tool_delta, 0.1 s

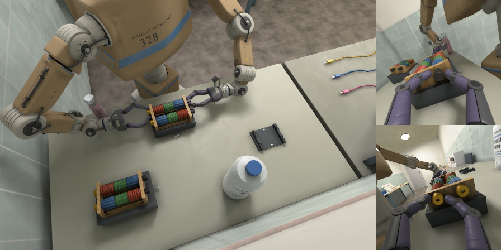R -179 808 459, 95 0 31, 29 38 -88, 27, tips 0 -23 146, 0 20 147. L 8 807 522, -95 0 -31, -29 37 88, 25, tips 0 20 146, 0 -21 146. Base. Camera 882, 0 90 45, 100 0 0

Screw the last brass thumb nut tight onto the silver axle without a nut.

R500500500499500446507t500498500i500505500 L500500500500499446503t500501500i500499500 B500500500
